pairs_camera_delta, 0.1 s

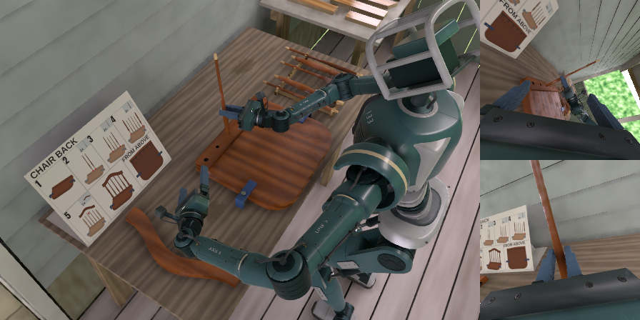R -56 -175 1490, -93 -22 29, 36 -70 62, 20. L -136 63 1240, -2 -72 69, 57 -57 -59, 110. Base. Camera 1951, 1 -63 -78

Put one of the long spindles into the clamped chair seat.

R: position x=+0 y=+0 z=+0 grip=+7 | L: position x=+0 y=+0 z=+0 | base forward=+0 left=+0 turn_left=+0.0
